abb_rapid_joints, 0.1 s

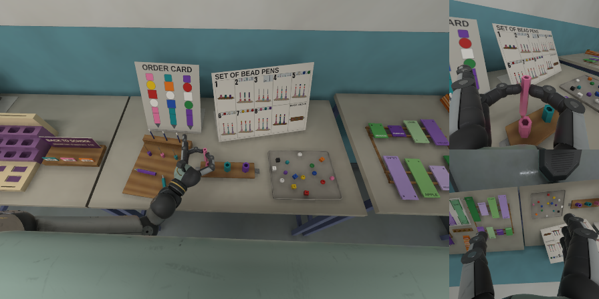R joints 2 141 -2 102 -77 50 16, 392 -502 536, 0 0 -100, 0 100 0, 126, tips 0 -75 145, 23 74 147, 0 74 147, -23 74 147. L joints 21 46 -94 105 58 -2 123, 482 83 151, 88 -48 -2, -48 -87 -4, 10, tips 0 16 128, 23 -90 139, 0 -11 130, -23 -90 139. Torso joints 851. Base. Head 2 59. Camera 121 1 762, 52 2 -85, 4 -100 0
T_ROB_R: MoveAbsJ [2.1,141.2,-1.8,102.0,-76.9,50.0,16.3], vmax, fine, tool0;
T_ROB_R: g_MoveTo 126.1;
T_ROB_R: Set_thumb [0.0,-75.3,145.1];
T_ROB_R: Set_index [23.0,73.6,146.7];
T_ROB_R: Set_middle [0.0,73.6,146.7];
T_ROB_R: Set_ring [-23.0,73.6,146.7];
T_ROB_L: MoveAbsJ [21.2,45.6,-93.6,105.5,57.7,-1.8,123.5], vmax, fine, tool0;
T_ROB_L: g_MoveTo 9.6;
T_ROB_L: Set_thumb [0.0,16.0,128.5];
T_ROB_L: Set_index [23.0,-90.3,139.1];
T_ROB_L: Set_middle [0.0,-11.3,130.4];
T_ROB_L: Set_ring [-23.0,-90.5,139.0];
Set_torso [850.6];
Set_base [0.0,0.0,0.0];
Set_head [2.0,58.6];

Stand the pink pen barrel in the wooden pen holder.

T_ROB_R: MoveAbsJ [2.2,141.2,-1.8,102.1,-76.9,50.0,16.4], vmax, fine, tool0;
T_ROB_L: MoveAbsJ [19.6,43.0,-92.8,101.5,59.9,1.6,126.0], vmax, fine, tool0;
T_ROB_L: g_MoveTo 0.0;
T_ROB_L: Set_thumb [0.0,14.0,127.4];
T_ROB_L: Set_index [23.0,-91.7,138.1];
T_ROB_L: Set_middle [0.0,-7.3,128.6];
T_ROB_L: Set_ring [-23.0,-92.0,138.1];
Set_base [-0.2,-0.1,0.0];
